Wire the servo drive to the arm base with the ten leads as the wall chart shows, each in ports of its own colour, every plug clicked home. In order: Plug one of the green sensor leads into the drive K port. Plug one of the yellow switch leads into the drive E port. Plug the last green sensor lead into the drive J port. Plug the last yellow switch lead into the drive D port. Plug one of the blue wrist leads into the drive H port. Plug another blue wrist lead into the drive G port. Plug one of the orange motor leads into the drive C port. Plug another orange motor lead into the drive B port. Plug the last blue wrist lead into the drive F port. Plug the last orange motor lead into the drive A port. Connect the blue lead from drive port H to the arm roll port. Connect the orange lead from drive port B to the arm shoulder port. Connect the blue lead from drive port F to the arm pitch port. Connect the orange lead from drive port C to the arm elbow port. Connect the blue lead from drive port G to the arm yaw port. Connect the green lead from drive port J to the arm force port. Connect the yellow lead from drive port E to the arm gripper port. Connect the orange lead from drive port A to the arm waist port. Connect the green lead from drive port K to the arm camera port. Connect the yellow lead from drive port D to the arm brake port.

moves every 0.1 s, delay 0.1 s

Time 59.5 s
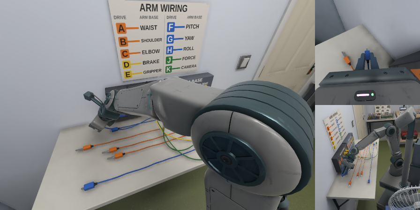C536 R435600353435570529526485595015e528529278 E506536

R558490482496525500500
R560494491497527501500
R560498501497528501500
R556503514497529502500
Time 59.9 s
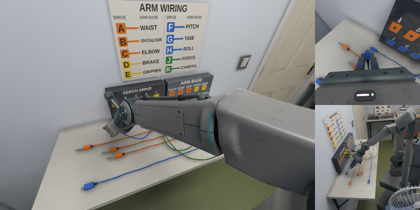C536 R461596347449571549563492577015e548527256 E506536

R552507526497529502500
R547511539497529502500
R541512546497527503500
R528511547498522503500
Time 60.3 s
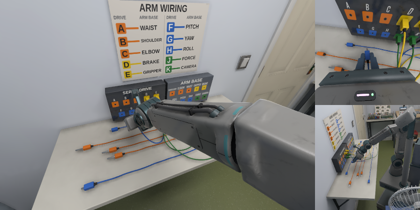C536 R479599358467572561586497551015e546527252 E506536

R516509541499515502500
R505506531500508500500
R499503520
R497501511
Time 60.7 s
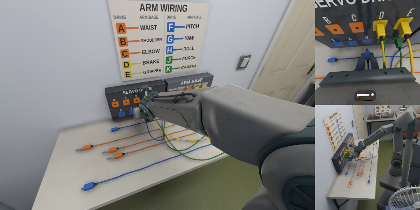C536 R485603374477572565594499534015e540527265 E506536

R498500507
R499500504
hold
hold
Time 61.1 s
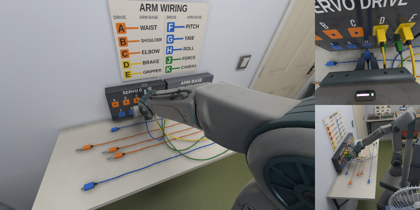C536 R484603376477572566594499534015e539527267 E506536

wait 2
R500500502499501501500
R499500504498501502500
R499500507
R498500508
R497500509
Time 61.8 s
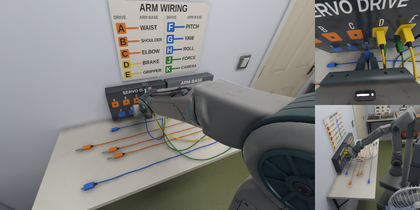C536 R484603378476573564594501533015e539527269 E506536

R496500509
R496500511
R495500513
hold
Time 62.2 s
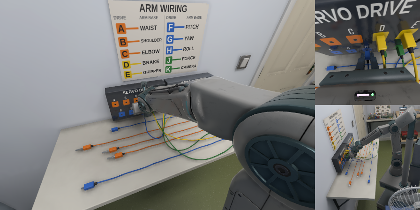C536 R483603381477573564594501533015e538527273 E506536

R497500508
hold
hold
R498500503502499501508
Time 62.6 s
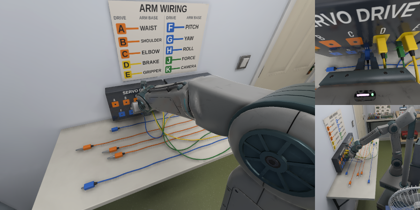C536 R482603382477574563594501533015e538528274 E506536

R500500500502500501511
R500500499
R501498497
R501490494500499500500
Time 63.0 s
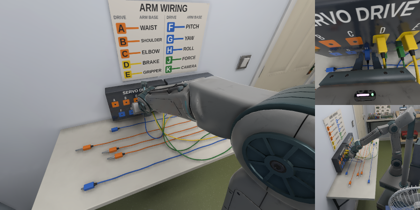C536 R483603381477573564594501533026e538527272 E506536

R502481489500497499500
R499476480500490498500
R494476473500482497500
R489482471500476496500
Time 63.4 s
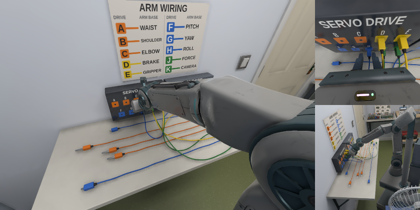C536 R483595375472573562591500542026e540527266 E506536

R486489472500472496503
R484495476500471496500
R483498479501471496500
R482503484502471496500
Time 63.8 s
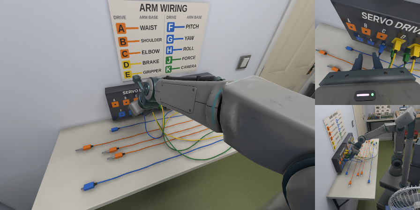C536 R476591363453575546564493576029e543527260 E506536

R480507488502471496500
R479511492502471496500
R477514495503471496500
R476518499503471497500
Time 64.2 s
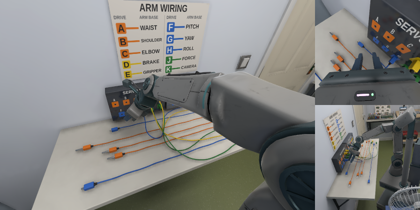C536 R468594359443577530533488594029e541527265 E506536

R474521501503472497500
R474523502503476498500
R475522501503481499500
R481518501502488500500
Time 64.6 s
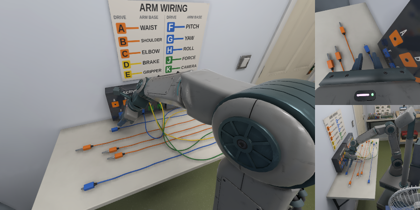C536 R458603360439579511496483598029e535529278 E506536

R487513501
R492508501500499500500
R495505500
hold
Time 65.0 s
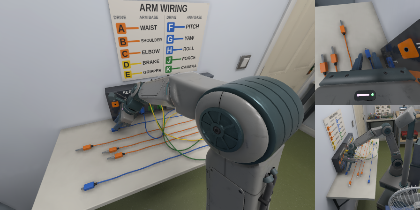C536 R452608360439579507488482598029e531531285 E506536

hold
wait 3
R496505501500501500500
R493511503499502500500
R493516503499502500500
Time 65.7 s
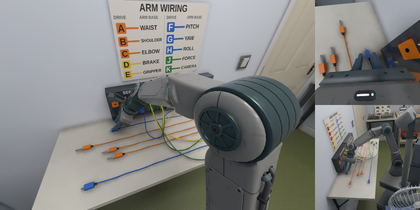C536 R451609360439579508489482598029e531531286 E506536

R496516503
R499510501
R500504501
hold
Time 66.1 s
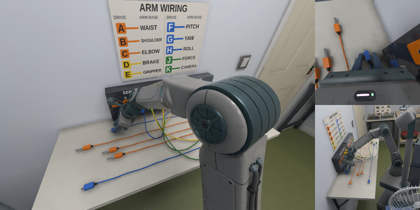C536 R449615361439579508491483598029e529532289 E506536

R500500500500500500471
R500500500
hold
hold
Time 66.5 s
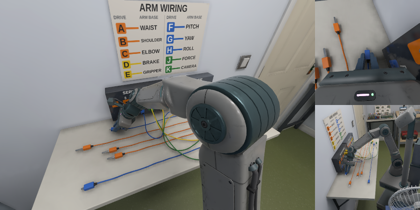C536 R449615362439579508491483598015e529532289 E506536

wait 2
R500489498
R501477496500502500500
R506467495500508500500
R512464496498516500500
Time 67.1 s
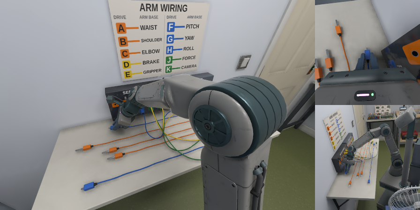C536 R450609360439579509493483598015e531530284 E506536

R517469497497523500500
R519479499497527500500
R519487501497528500500
R519492502496529500500
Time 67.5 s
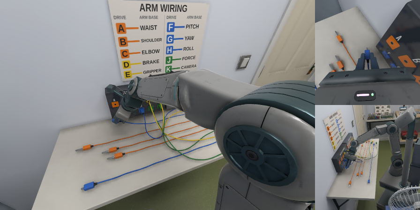C536 R457598360444579526526487596015e537528272 E506536

R520496502496529501500
R520500501497529501500
R520503501497529502500
R520506502497529502500
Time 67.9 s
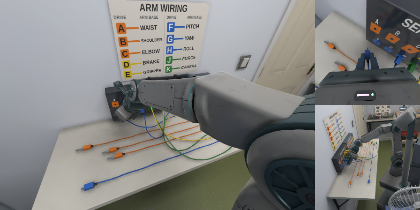C536 R465596360457580542562492578015e540527265 E506536

R520509504497529502500
R518511507498529503500
R513511514499525503500
R507510521499519502500
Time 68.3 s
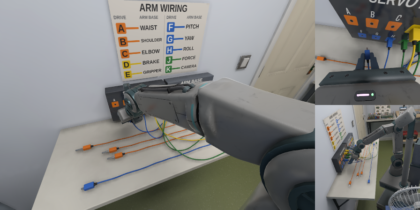C536 R472600362471580552586497551015e540527264 E506536

R500507521499511501500
R497504516
R497501510
R498501507
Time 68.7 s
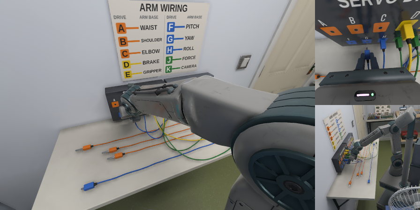C536 R473603370480581556594499535015e536527272 E506536

hold
hold
hold
hold
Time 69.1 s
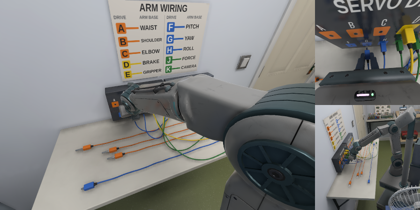C536 R472603371480580556594500535015e536528273 E506536

hold
R500500502499501501500
R499499505498501501500
R498500507
R497500508
R497499509
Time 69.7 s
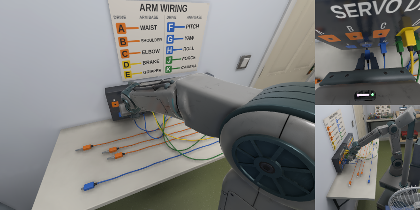C536 R472603373479581554594501534015e535528274 E506536

R497500510
R496500511
R495500513
hold
